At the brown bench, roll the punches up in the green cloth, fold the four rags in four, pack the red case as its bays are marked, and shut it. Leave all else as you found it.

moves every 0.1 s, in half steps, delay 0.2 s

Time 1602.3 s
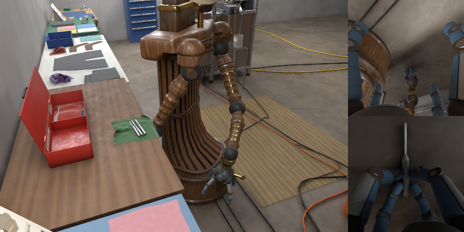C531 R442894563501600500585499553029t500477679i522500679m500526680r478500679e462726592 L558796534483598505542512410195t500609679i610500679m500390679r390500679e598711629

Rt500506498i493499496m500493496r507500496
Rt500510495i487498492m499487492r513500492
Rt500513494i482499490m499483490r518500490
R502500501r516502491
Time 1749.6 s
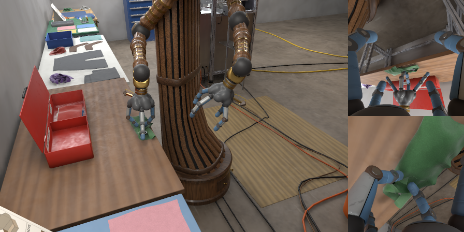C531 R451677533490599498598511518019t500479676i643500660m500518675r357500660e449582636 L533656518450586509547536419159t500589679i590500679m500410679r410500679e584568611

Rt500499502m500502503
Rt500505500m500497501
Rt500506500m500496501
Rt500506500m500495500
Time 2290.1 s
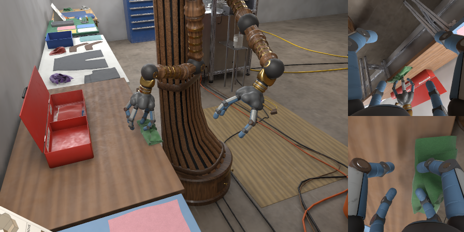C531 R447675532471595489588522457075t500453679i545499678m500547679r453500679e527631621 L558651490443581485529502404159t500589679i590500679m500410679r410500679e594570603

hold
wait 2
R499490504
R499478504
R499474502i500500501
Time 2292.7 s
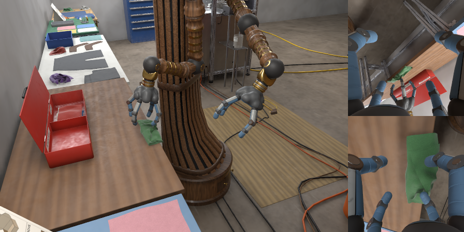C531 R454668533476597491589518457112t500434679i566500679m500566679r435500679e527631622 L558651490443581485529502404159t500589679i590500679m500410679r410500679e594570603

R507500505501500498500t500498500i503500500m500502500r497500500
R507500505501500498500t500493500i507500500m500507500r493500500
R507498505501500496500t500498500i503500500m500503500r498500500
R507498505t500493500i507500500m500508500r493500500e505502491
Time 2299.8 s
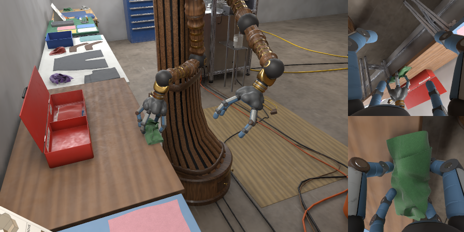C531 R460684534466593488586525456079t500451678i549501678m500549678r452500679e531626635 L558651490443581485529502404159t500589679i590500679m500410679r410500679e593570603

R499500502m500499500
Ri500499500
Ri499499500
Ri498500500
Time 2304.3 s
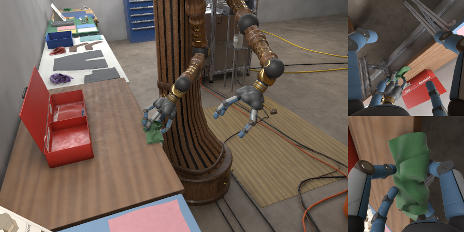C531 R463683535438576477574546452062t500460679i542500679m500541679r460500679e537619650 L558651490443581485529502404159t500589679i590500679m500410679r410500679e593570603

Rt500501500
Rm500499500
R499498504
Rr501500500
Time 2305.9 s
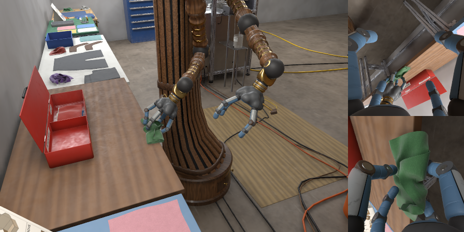C531 R464682535435572476572549451059t500461678i541500679m500540679r462500678e538618651 L558651490443581485529502404159t500589679i590500679m500410679r410500679e593570603

R501498503497500507500
R501498503497500507500
R501498503497500507500
R503498503495500507500
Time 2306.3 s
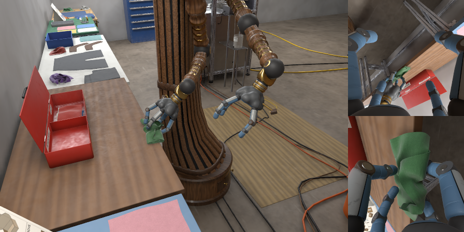C531 R464682535431568475569552450059t500462678i540500679m500540679r462500678e540617652 L558651490443581485529502404159t500589679i590500679m500410679r410500679e593570603

R503498503495500507500
R501498503497500507500
R501498503497500507500
R500498504497500507500
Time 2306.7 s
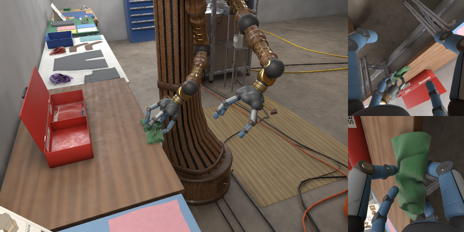C531 R465682535428564473567554449059t500462678i540500679m500540679r462500678e540616653 L558651490443581485529502404159t500589679i590500679m500410679r410500679e593570603

R500498504497500507500t500495500i503500500m499504500r495500500
R501498503497500507500t500491501i509499501m499509500r491500501
R503498503497500507500i509499500m499509499
R503498503497500507500i508499499m500507499r495500500
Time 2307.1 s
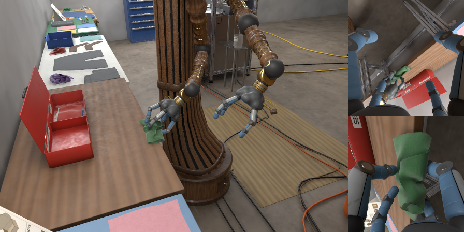C531 R465682535424559472563557448061t500460678i541501679m500541679r461500678e541615654 L558651490443581485529502404159t500589679i590500679m500410679r410500679e593570603

R501498503497500507500t500499500m500503500
R500498504497500507500i502500500
R502498505497500507500m500499501
R503500503498500506500i498499500
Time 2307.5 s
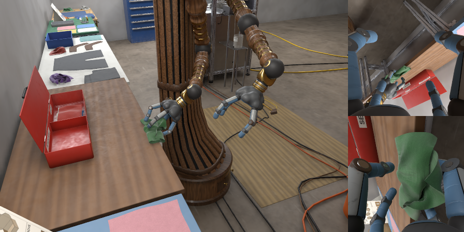C531 R465681535421554471560560447077t500453679i551500678m500550678r453500679e541615654 L558651490443581485529502404159t500589679i590500679m500410679r410500679e593570603

Ri497499500m500498500
R499498502i497499500m500497500
Ri497500500
Ri497500500
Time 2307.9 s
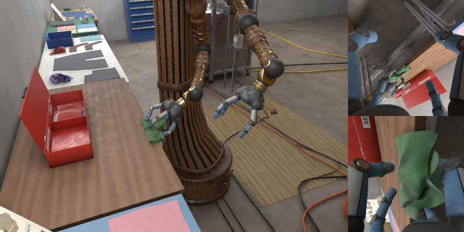C531 R466682536419550470558561446077t500453679i551500679m500550679r453500679e542615654 L558651490443581485529502404159t500589679i590500679m500410679r410500679e593570603

Ri497500500m500498499
Ri497500500
Ri497500500m500498499
R499496504497500501500
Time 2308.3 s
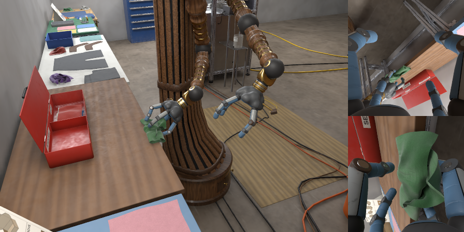C531 R466681535419550470558561446075t500453679i548500679m500548679r453500679e542615654 L558651490443581485529502404159t500589679i590500679m500410679r410500679e593570603

R497490503498500506500
R499490504497500507500m499499500
R501496503497500507500
R501498503497500507500
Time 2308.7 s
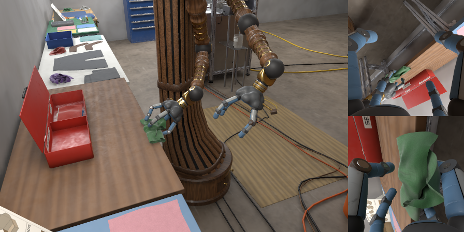C531 R465681536418548470557562445074t500453679i547500679m500547679r453500679e542615655 L558651490443581485529502404159t500589679i590500679m500410679r410500679e593570603

R501498503497500507500e507502494
R500498504497500507500i499499499
R500498504497500507500
R501498503497500507500i499498499
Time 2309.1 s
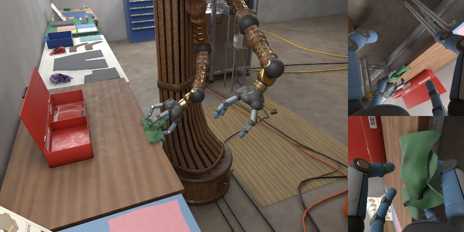C531 R466680536415543469553564444075t500453679i547501679m500547679r453500679e542615655 L558651490443581485529502404159t500589679i590500679m500410679r410500679e593570603

R503498503497500507500
R503498503497500507500
R501500503497500507500
R501500503495502507500
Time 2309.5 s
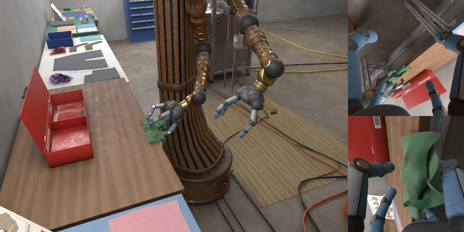C531 R466680536413537468549566443075t500453679i547500679m500548679r453500679e542615654 L558651490443581485529502404159t500589679i590500679m500410679r410500679e593570603

R502498505495502507500
R500498504497500507500
R501498503497500507500
R501498503497500507500
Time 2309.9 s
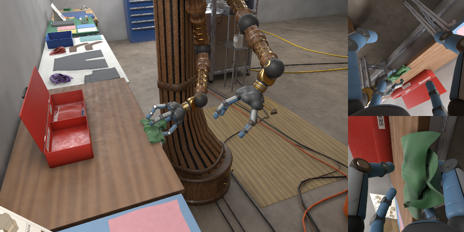C531 R467680536411532467545567441075t500453679i547500679m500547679r453500679e541615654 L558651490443581485529502404159t500589679i590500679m500410679r410500679e593570603

R501498503498500506500m499498499
R501498503498500506500
R502500505497500507500
R502500505498500506500m499498500
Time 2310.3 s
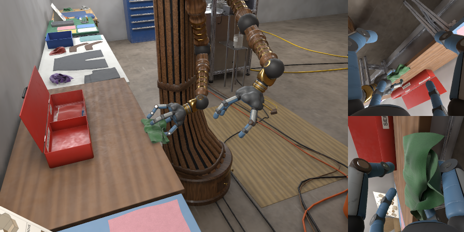C531 R467680536409526467542568440075t500453679i547500679m500547679r453500679e540616653 L558651490443581485529502404159t500589679i590500679m500410679r410500679e593570603

R501498503
Ri498499500
hold
hold
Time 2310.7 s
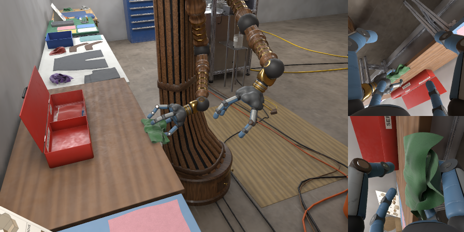C531 R468680536409522466539569439074t500453679i547500679m500547679r453500679e539616653 L558651490443581485529502404159t500589679i590500679m500410679r410500679e593570603

R499498504501500498500
R497500503502500494500
R495500502503500493500
R497498501503500493500
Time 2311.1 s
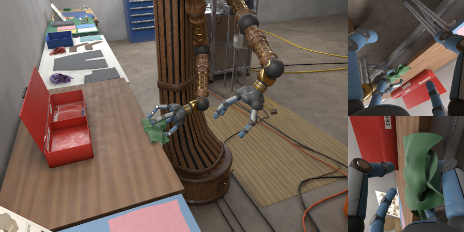C531 R467680536409524466540568439074t500453679i547500679m500547679r453500679e539616653 L558651490443581485529502404159t500589679i590500679m500410679r410500679e593570603

R497496501503500493500m499499500
R496498500504500491500
R496498500504500491500e513498499
R495498502503500493500
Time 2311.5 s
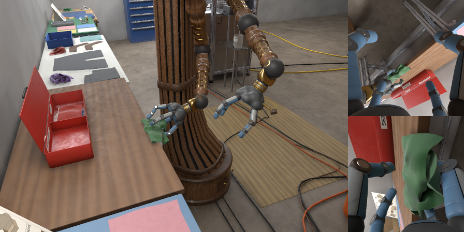C531 R467680536410530467544567441074t500453679i547500679m500547679r453500679e540616654 L558651490443581485529502404159t500589679i590500679m500410679r410500679e593570603

R495496502501500492500i499500500
R496496500501500492500
R496498500503500493500
R496498500503500493500t500501500i498500500m500498500r501500500
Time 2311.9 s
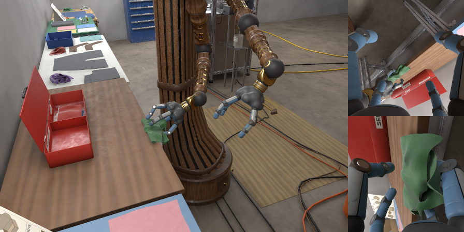C531 R466680536413536467549565442074t500453679i547500679m500547679r453500679e542615654 L558651490443581485529502404159t500589679i590500679m500410679r410500679e593570603

R496500500503500493500t500503499i496500499m500496499r503500499
R497502503502502494500t500506498i492500498m500492498r508500498
R497502503502502494500t500509497i487500496m500487496r513500496
R497500501502500494500t500510497i484500495m500484495r515500496
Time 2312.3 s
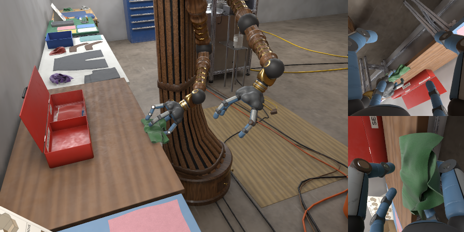C531 R466681536415542468552564444071t500455678i545500679m500545679r455500678e543615654 L558651490443581485529502404159t500589679i590500679m500410679r410500679e593570603

R497498501502500494500m500487496r510500497
R497500503503500493500t500505499i490500497m500490497r507500498
R497500503503500493500t500503500i494499499m500494499r503500500
R497500503502500494500i497499500m500496500r501500501
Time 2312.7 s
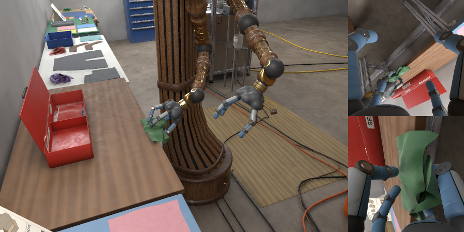C531 R466681536417546469555563445048t500466675i532501675m500533675r469500674e543615654 L558651490443581485529502404159t500589679i590500679m500410679r410500679e593570603

R499500502502500494500t500503500i495499499m500495499r502500500
R497500501502500494500t500494503i507499504m500508504r492500504
R497500501502500494500t500494503i505500503m500506503r494500504
R497500501502500494500t500498501i500499501m499500501r499500501
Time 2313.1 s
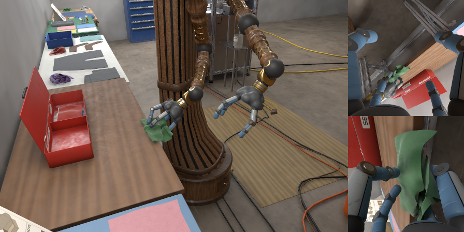C531 R466682536419550470558561446041t500469675i530500675m500530675r471500675e543615654 L558651490443581485529502404159t500589679i590500679m500410679r410500679e593570603

R499500502501500496500t500505498i492499497m499492497r507500497
Rt500505498
Rt500498502i504499502m499504502r494500503
Ri507499503m499508504r492500504
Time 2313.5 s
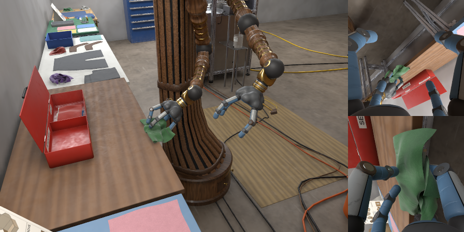C531 R466683536421553471560560447045t500467677i532501677m500532677r470500676e543615654 L558651490443581485529502404159t500589679i590500679m500410679r410500679e593570603

Ri508499503m499509504
hold
Rm499503501
hold
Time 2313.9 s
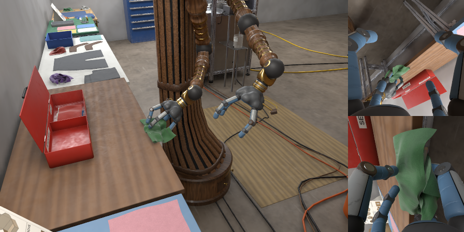C531 R466682536421553471560560447054t500464679i539501680m500538680r464500679e543615654 L558651490443581485529502404159t500589679i590500679m500410679r410500679e593570603

hold
Ri498499499m499500499
Rt500501500i496499499m499496499r501500500
R497498503501500498500t500503499i493499498m500493498r505500499
R497500503t500507498i489500496m500488496r509500497
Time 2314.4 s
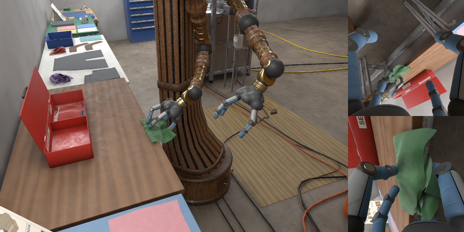C531 R466683536421553471560560447056t500464679i540500680m500540680r464500679e543615654 L558651490443581485529502404159t500589679i590500679m500410679r410500679e593570603

R497500503501502498500t500511496i483500493m500482493r515500494
R497500501501502498500t500512495i481500492m500479491r517500492
R499498502501500498500t500509496i485499494r514500494
R499500504501500498500t500502499i494499498m499493498r506502498
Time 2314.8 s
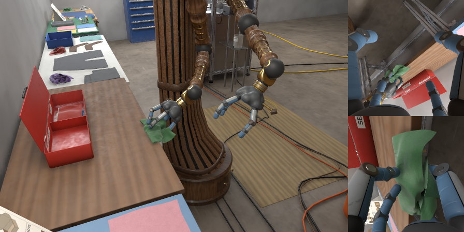C531 R466683536421554471561559447041t500471677i530501676m501531677r473500676e542615654 L558651490443581485529502404159t500589679i590500679m500410679r410500679e593570603

Rt500497502i502498502m498503502r497503502
Rt500496502i504498502m498505503r496503502
R497500501501500498500t500495503i506499503m498507504r494503504
R497500501t500496502i505499502m499506503r494503503
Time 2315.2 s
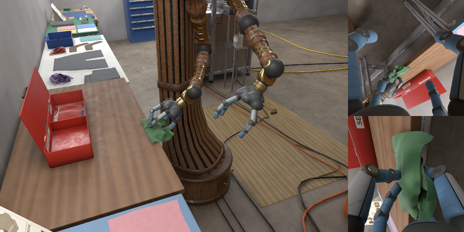C531 R466683536422555471561559447028t500475675i524501675m502522674r478497674e542615654 L558651490443581485529502404159t500589679i590500679m500410679r410500679e593570603

hold
hold
hold
hold
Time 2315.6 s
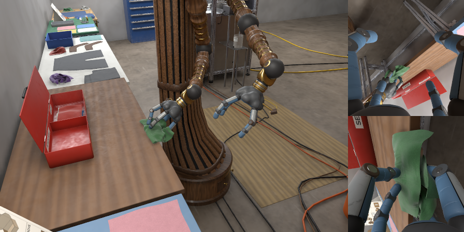C531 R466683536422556471562558447039t500470678i531501678m501529677r471499678e542615654 L558651490443581485529502404159t500589679i590500679m500410679r410500679e593570603

hold
Ri499499500m499501501
Rt500502499i496499499m499498500r503500499
Rt500506498i491499497m499493498r508500497
R497498503t500505498i492499497
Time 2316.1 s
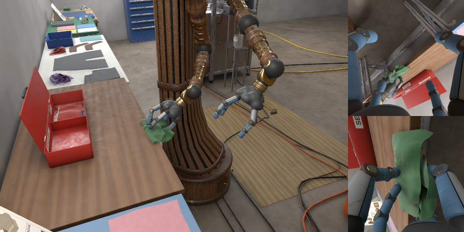C531 R466683536422556471562558447040t500470678i532501678m501529677r470500678e542615654 L558651490443581485529502404159t500589679i590500679m500410679r410500679e593570603

Rt500502499i495499498m499495498r505501498
R496498505t500501500r505501499
R496496505
R497496503r504501498
